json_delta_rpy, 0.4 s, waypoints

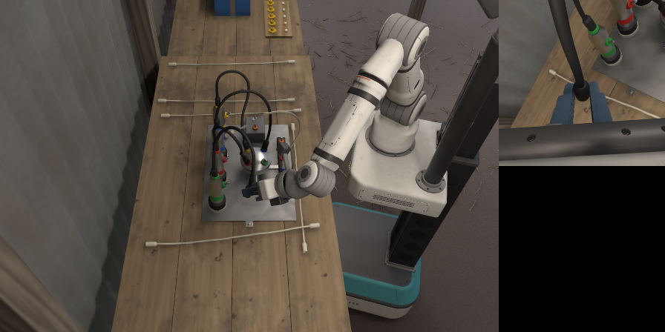R 419 451 1097, 73 -14 -67, -53 -74 -42, 18. Base. Camera 228 1122 2057, 18 -61 -77, -96 -28 0

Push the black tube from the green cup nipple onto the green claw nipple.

{"arm": {"position": {"x": -14.3, "y": -122.9, "z": -32.6}, "rotation": {"roll": -22.9, "pitch": -13.1, "yaw": 8.4}, "grip": 0.00}, "base": {"forward": 0.2, "left": 0.0, "turn_left": 0.0}}
